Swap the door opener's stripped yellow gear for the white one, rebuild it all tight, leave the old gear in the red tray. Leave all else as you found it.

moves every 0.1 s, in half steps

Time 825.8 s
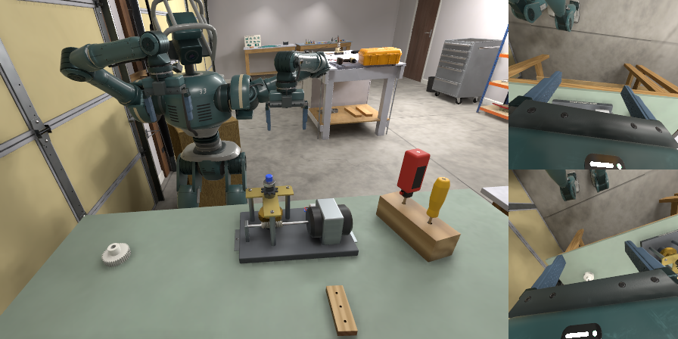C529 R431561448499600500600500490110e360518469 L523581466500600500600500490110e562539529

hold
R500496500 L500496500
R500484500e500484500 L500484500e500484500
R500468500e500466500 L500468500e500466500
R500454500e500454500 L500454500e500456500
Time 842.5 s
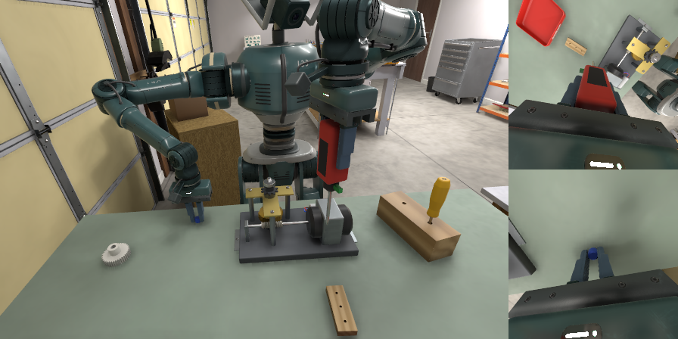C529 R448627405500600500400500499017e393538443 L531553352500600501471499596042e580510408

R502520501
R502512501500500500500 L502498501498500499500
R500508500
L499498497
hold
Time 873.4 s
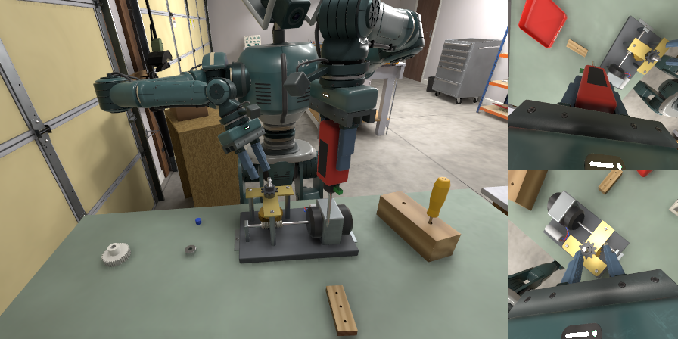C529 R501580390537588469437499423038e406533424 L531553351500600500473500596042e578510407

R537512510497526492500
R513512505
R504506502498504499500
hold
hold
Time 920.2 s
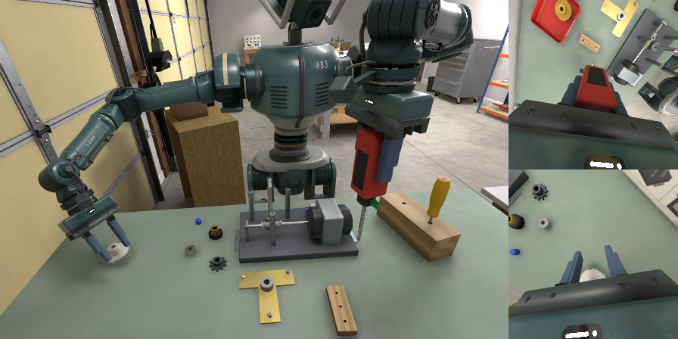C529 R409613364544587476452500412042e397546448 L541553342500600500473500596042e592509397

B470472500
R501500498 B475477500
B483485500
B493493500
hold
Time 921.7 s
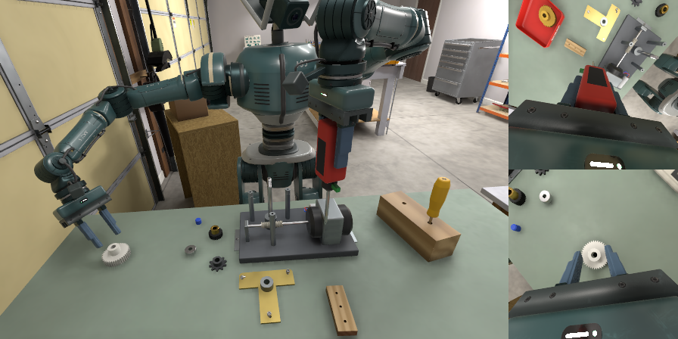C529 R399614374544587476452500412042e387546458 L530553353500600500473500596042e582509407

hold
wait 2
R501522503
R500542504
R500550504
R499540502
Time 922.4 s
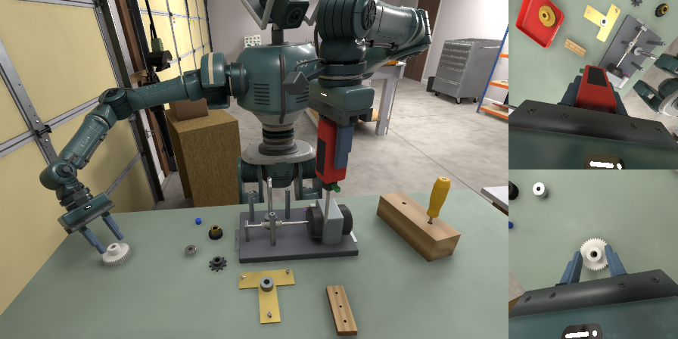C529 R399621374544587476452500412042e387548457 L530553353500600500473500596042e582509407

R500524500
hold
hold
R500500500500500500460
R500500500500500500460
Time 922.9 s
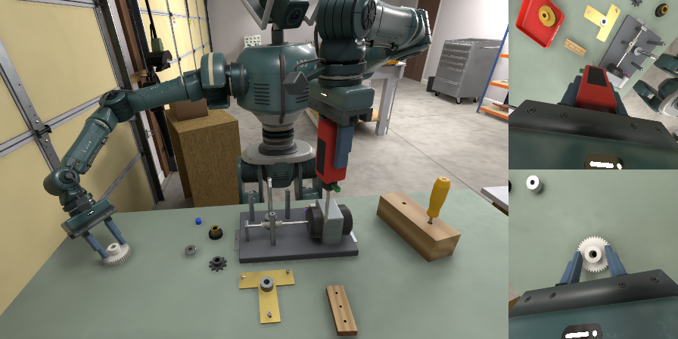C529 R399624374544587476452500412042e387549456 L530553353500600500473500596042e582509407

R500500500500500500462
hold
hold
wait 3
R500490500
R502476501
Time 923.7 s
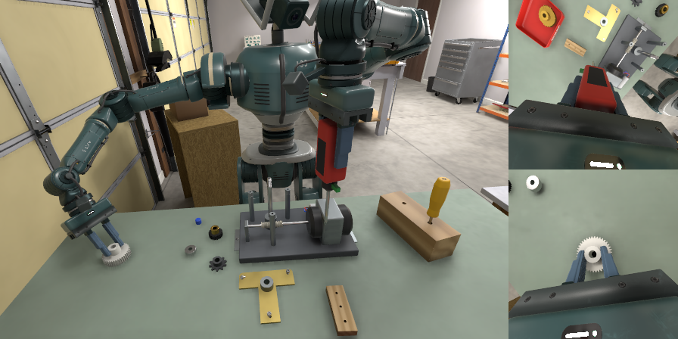C529 R399623374544587476452500412027e387549457 L530553353500600500473500596042e582509407

R517452502500502500500
R538434506
R560428510500504500500
R579432513500506500500
R592438513500506500500
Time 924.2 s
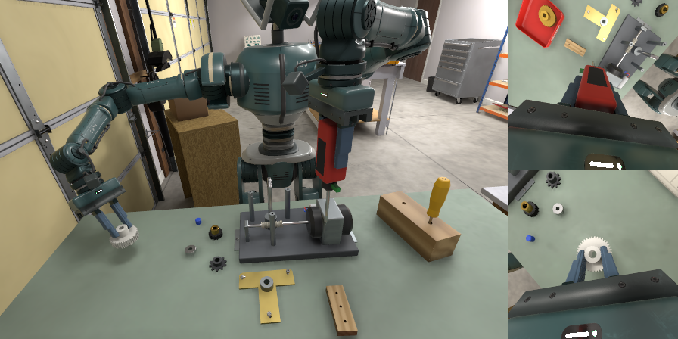C529 R409610376543587475450500413027e385543463 L530553353500600500473500596042e581509407

R596442515501506498500
R597446516501508498500
R600450515500508500500
R603454514498508499500
R603456514499508497500
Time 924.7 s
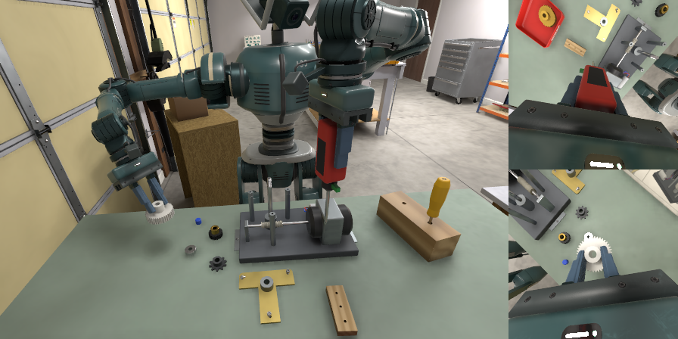C529 R437594380541587471444499417027e385541465 L530553353500600500473500596042e581509407

R602458516501508498500
R602458516501508498500
R604460517501508498500e511504447
R604460517500508500500
R605462515500508500500
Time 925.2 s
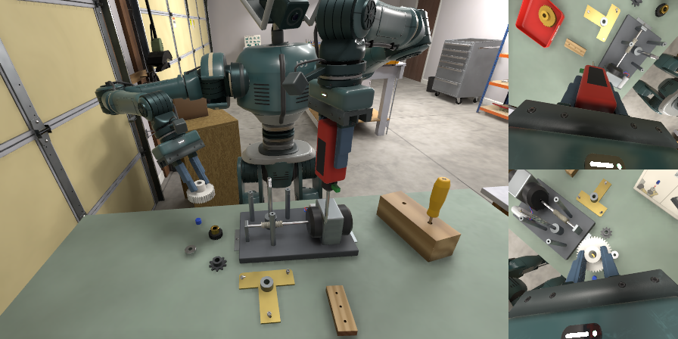C529 R464583384539587469438500422027e388543452 L530553353500600500473500596042e581509407

R606464516501508498500
R606466516501508498500
R606470516501506498500
R606474516501506498500e568492402
R600482515e572488411
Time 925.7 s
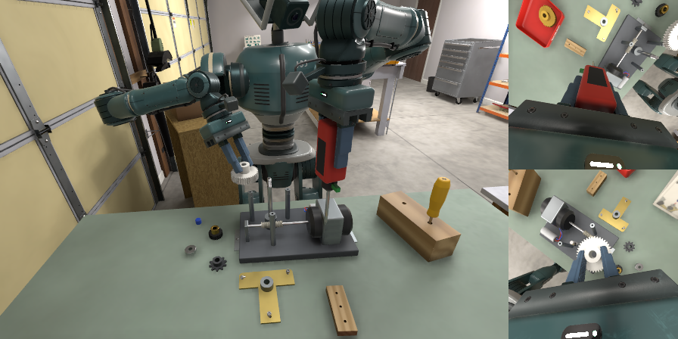C529 R489576388537587467433500426027e402543428 L530553353500600500473500596042e581509407

R577496512498504499500
R547510509
R522510505501502498500
hold
hold
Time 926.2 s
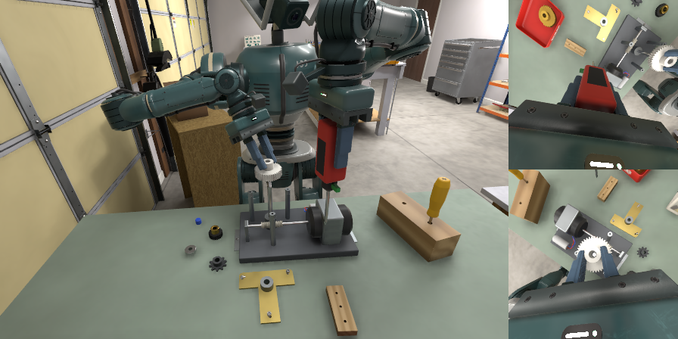C529 R504576390536587466431500428027e411543418 L530553353500600500473500596042e581509407

hold
hold
R501506503
R503512504
R503518504
R502524501
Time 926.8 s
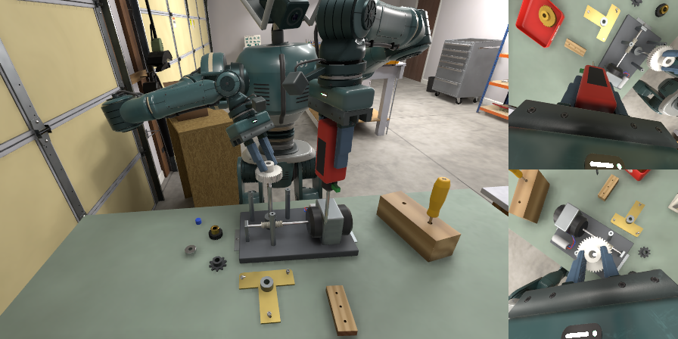C529 R504578390537586466431500427027e411545418 L530553353500600500473500596042e582509407

R500538500
R500550500
R499562502
R500570500
R500574500
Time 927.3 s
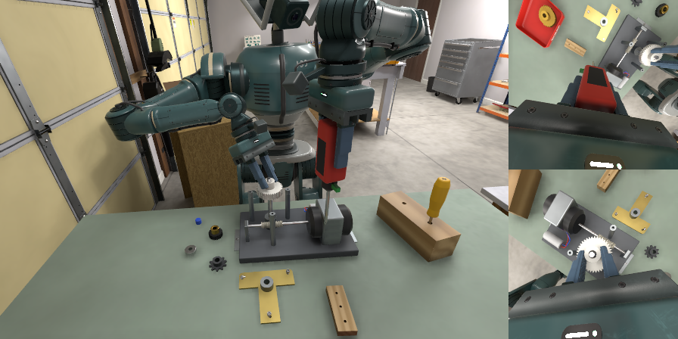C529 R504592391537587466431500427027e410552420 L530553353500600500473500596042e582509407

R500572500
R500568500e503526508
R500562500
R500548500
R500532500
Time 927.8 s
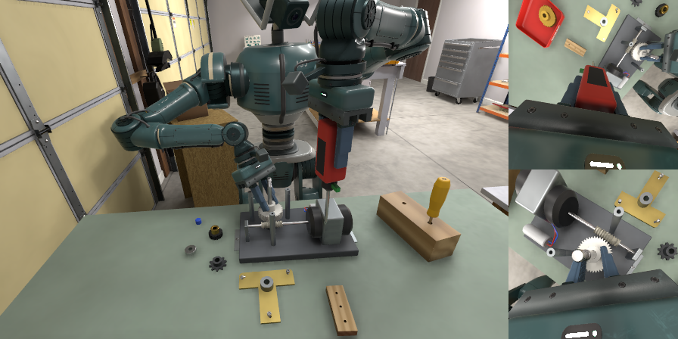C529 R504609391537587466431500427027e410560422 L530553353500600500473500596042e582509407

R500516500
hold
hold
hold
R500504500
R500502500502500501515
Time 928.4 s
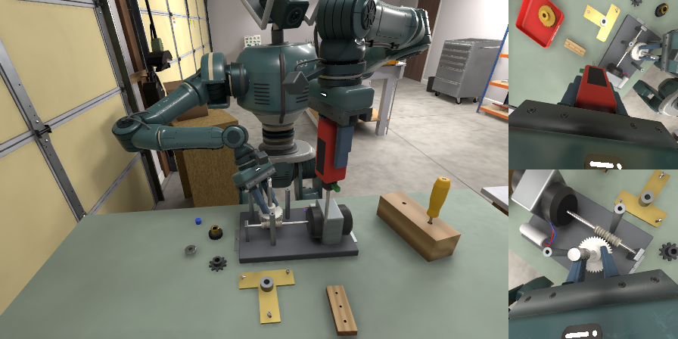C529 R504610391537586465431500427027e410561423 L530553353500600500473500596042e582509407

R500500500
hold
hold
R502496501
R500480500
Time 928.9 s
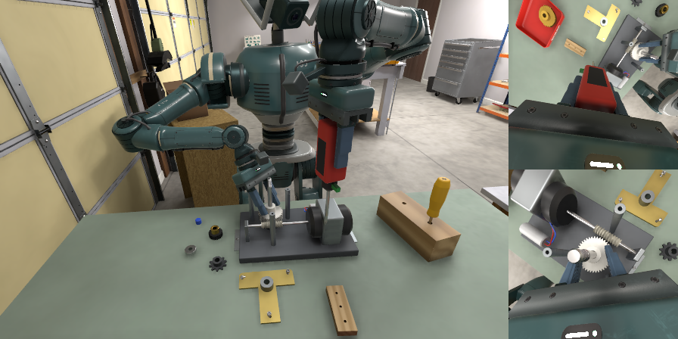C529 R504610391537586465431500427042e410560422 L530553353500600500473500596042e582509407

R500460500
R500442500
R499434502
R499430502
R500430500
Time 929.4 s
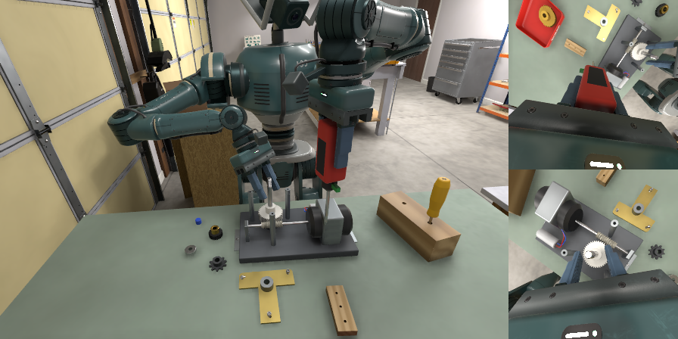C529 R504595391537586465431500427042e410554421 L530553353500600500473500596042e582509407

R500434500e504460488
R497442501500500500510
R482454500
R460472500
R431490498
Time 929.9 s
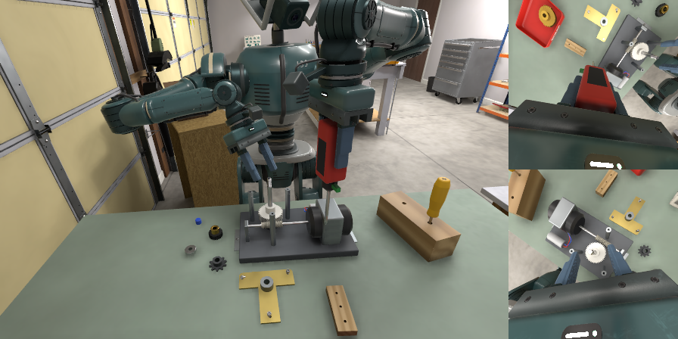C529 R502582390537586465431500427052e407546422 L531553353500600500473500596042e581509407

R411504499
R402518499499500502500
R402532499
R412548500
R422562498
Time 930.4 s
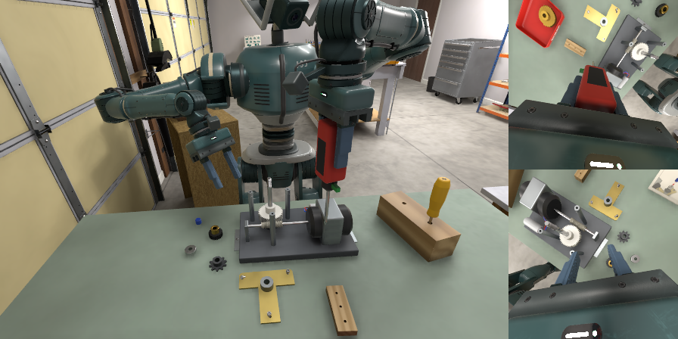C529 R476588390536586465431500427052e391546446 L530553353500600500473500596042e581509407

R436578498
R452588498
R469594500
R480590499
R489572499e502510496
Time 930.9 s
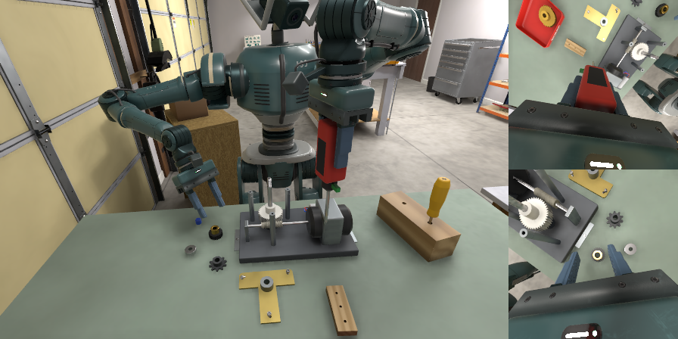C529 R465611390536586465431500427052e388549455 L530553353500600500473500596042e581509407

R497550501
R500524500
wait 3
R500500500
hold
hold
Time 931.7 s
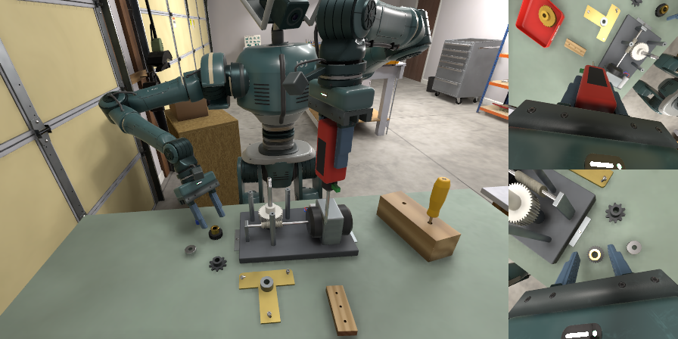C529 R464618390536587465431500427052e388550454 L530553353500600500473500596042e581509407

R499514502
R499530502
R500540500
R500540500
R500534500
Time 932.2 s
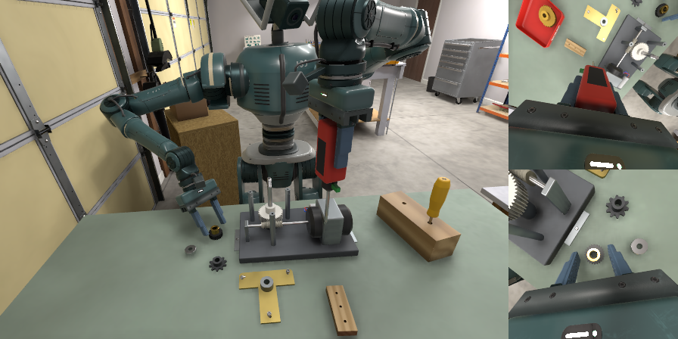C529 R464625390536587465431500427052e389552453 L530553353500600500473500596042e582509407

R499528502
R500516500
hold
hold
R500500500500500500460
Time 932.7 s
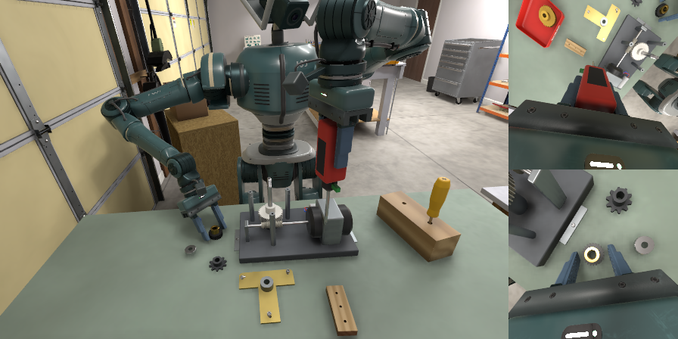C529 R464629390536587465431500427052e389554453 L530553353500600500473500596042e581509407

R500500500500500500460
R500500500500500500460
R499500502500500500460
hold
hold
hold
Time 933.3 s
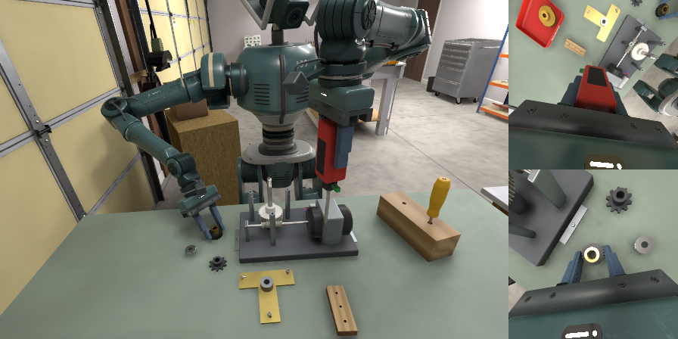C529 R464629390536587465431500427039e389554453 L530553353500600500473500596042e581509407

R500490500
R502476501
R504450500
R511426501
R522410500
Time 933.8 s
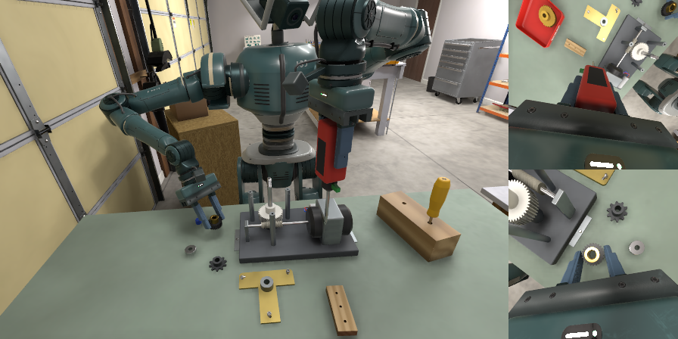C529 R465619390536587465431500427039e388551454 L530553353500600500473500596042e581509407

R536404500
R549406500
R560408501e517490450
R567416501e527488433
R574422500
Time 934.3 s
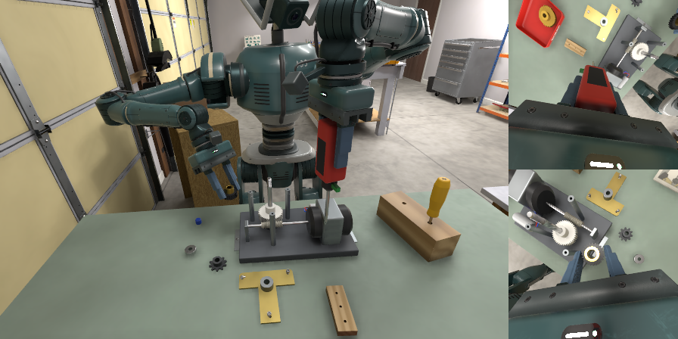C529 R480593390536587465431500428039e392548444 L530553353500600500473500596042e581509407

R580428501
R585432501501500498500
R585446501
R579460500
R558486501
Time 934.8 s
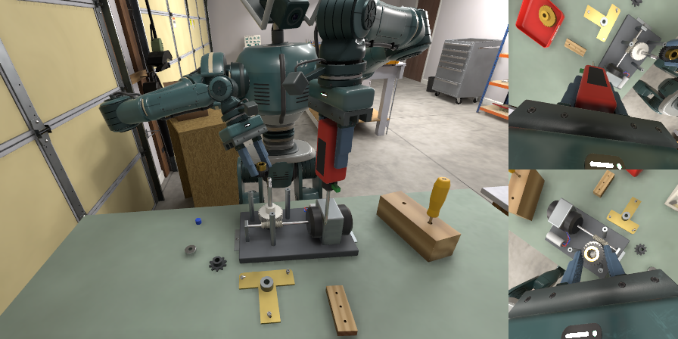C529 R502579390536587466431500427039e407546422 L531553353500600500473500596042e582509407

R533506501
R513512502
hold
hold
R500500500
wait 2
R499506502
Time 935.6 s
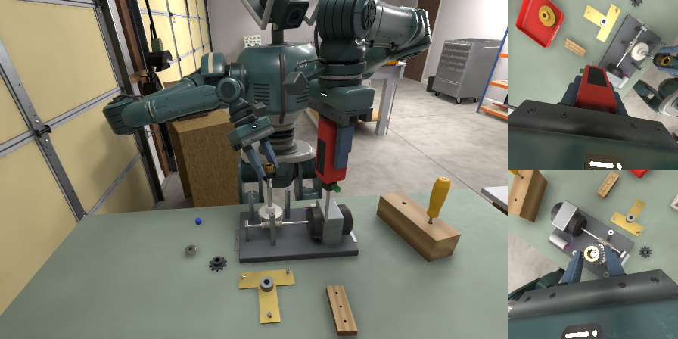C529 R504581390536587465431500428039e411547418 L530553353500600500473500596042e582509407

R498514504
R498520504
R499524502
R502536501
R502548501
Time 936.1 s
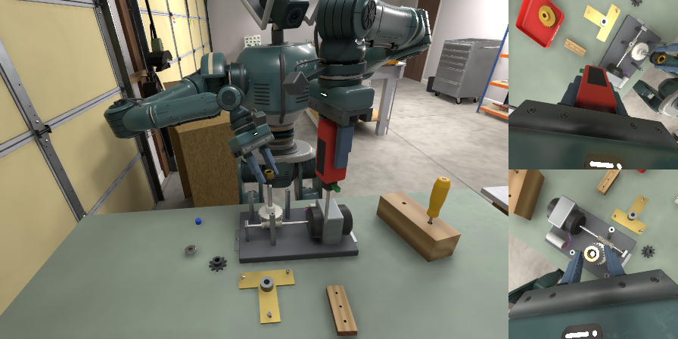C529 R504587391536587466431500427039e410550419 L530553353500600500473500596042e582509407

R500558500e498524508
R500564500e497528510
R500562500e497528510
R500558500
R500544500
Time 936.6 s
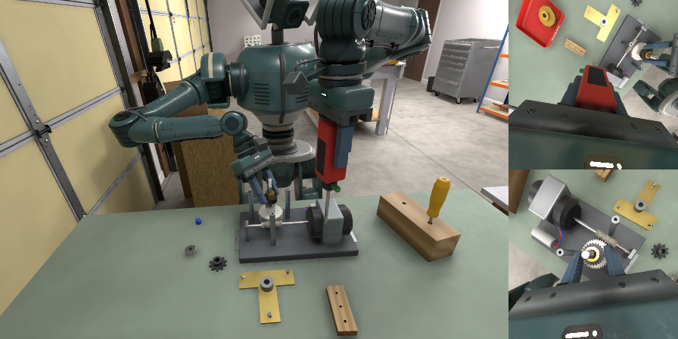C529 R504603391536587466431500427039e410557421 L530553353500600500473500596042e582509407

R499530502
R499514502
hold
hold
R499506502
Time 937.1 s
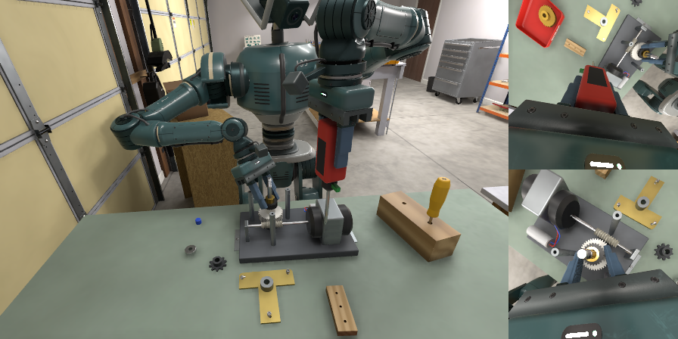C529 R504605391537586465431499427039e410559422 L530553353500600500473500596042e582509407

R499502502502500501513
hold
hold
R500498500
R500494500
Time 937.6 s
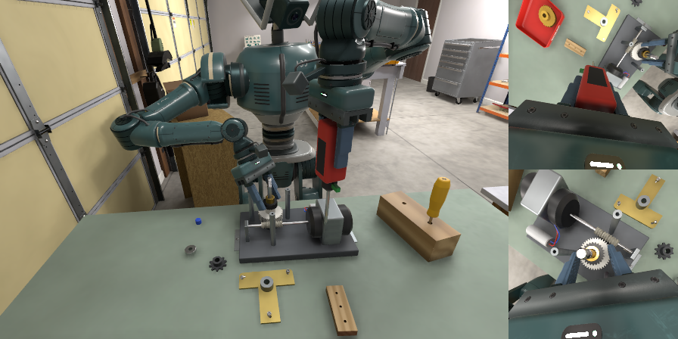C529 R504606391536586465431500427052e410559422 L530553353500600500473500596042e582509407

R500476500
R500454500
R500436500
R499428502
R499426502e504458488
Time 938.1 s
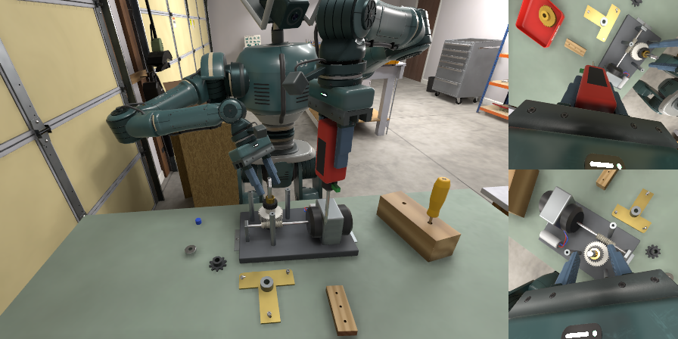C529 R504591391536586465431500427052e410553420 L530553353500600500473500596042e582509407

R503430499502500501492e503456486
R509450487e514472482
R518474469500500500500e522490480
R525504443e530506477
R528530424e532516476
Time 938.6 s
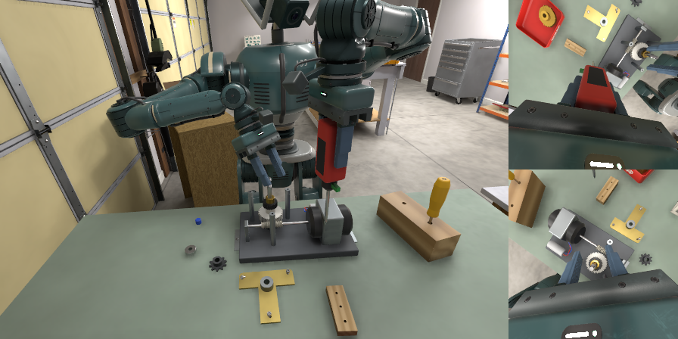C529 R508584382536587466431500427044e414547416 L530553353500600500473500596042e582509407

R520550413e530526482
R509558412e524528488
R496564415e520526492
R486568417
R478570421
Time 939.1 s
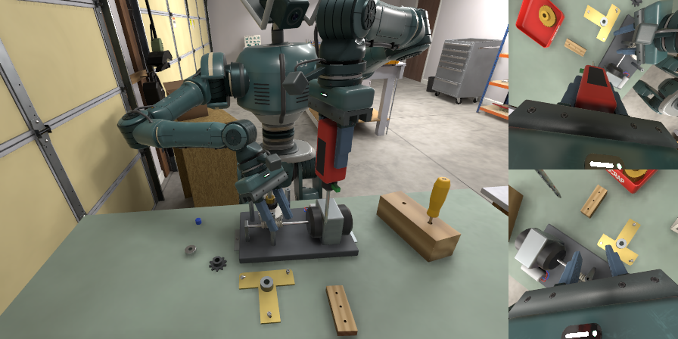C529 R509600360536587466431500427044e421554412 L530553353500600500473500596042e582509407

R468574427
R461574435
R459574443
R468562461
R479546480500500500500
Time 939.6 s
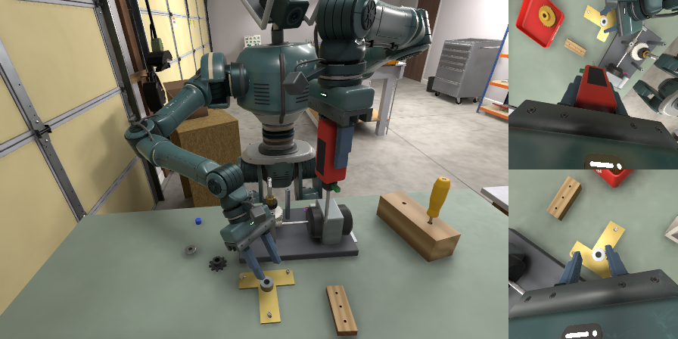C529 R500617346536587466431500427044e423561413 L530553353500600500473500596042e582509407

R490526493
hold
hold
hold
hold
R497516501500498500500
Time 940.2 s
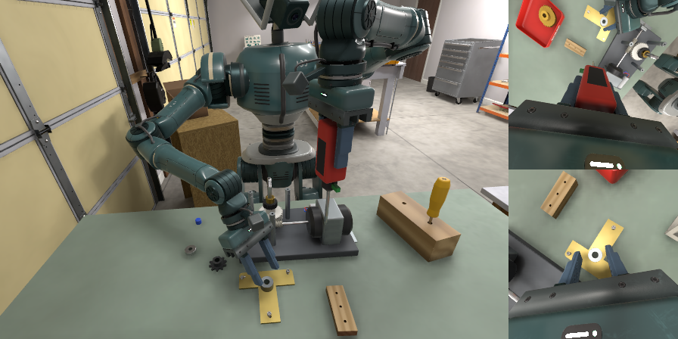C529 R499620345536587466431500427044e423563413 L530553353500600500473500596042e582509407

R497532501500496500500
R499538502
R502530501
R500520500
hold
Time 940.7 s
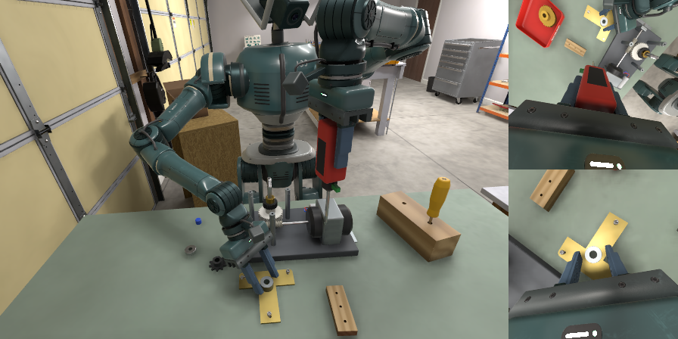C529 R499627345537587467433500426044e424566414 L530553353500600500473500596042e582509407

hold
R499498502500500500460
R499498502500500500460
R500500500500500500461
hold
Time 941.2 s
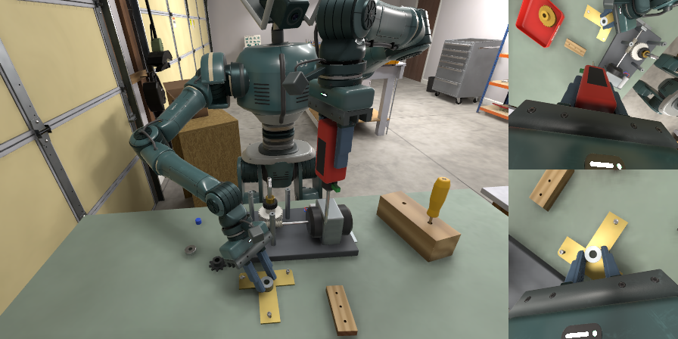C529 R499627345537587467433500426029e424566414 L530553353500600500473500596042e582509407

hold
R500500500
hold
hold
R500490500
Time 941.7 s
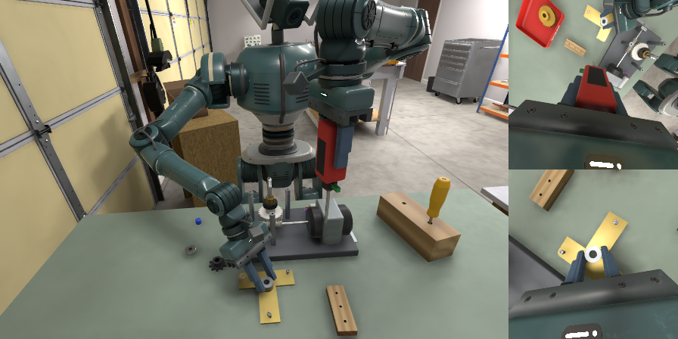C529 R499627345537587467433500426029e424566414 L530553353500600500473500596042e582509407

R500476500
R502450501
R502428505
R503408513
R502400521
